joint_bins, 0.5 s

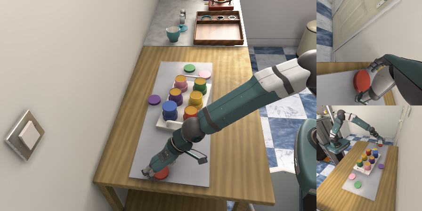R joints -30 30 93 17 -25, 615 321 36, 21 -18 -96, 64 77 0, 78, tips 15 0 124, 22 93 126, 4 93 125. Torso joints 489. Base. Camera 400 683 806, 32 -62 -72, -92 -37 -10

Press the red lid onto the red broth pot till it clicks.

128 131 130 123 128 207 128 128 128 128 128 128 128 128 128 128 128 128 128
